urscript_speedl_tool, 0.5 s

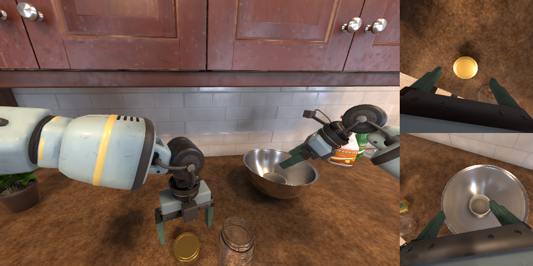R 307 249 431, -45 78 44, 69 -1 72, 103. L -34 357 260, 0 100 -1, 93 0 36, 110. Camera 1343, 0 34 94, 100 0 0

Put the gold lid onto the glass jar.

speedl(in_tool([-0.067, -0.274, -0.005, 0.48, 0.63, -0.39]), a=5) # right
rq_move(17) # right
speedl(in_tool([0.000, 0.000, 0.000, 0.00, -0.01, 0.00]), a=5) # left
rq_move(0) # left
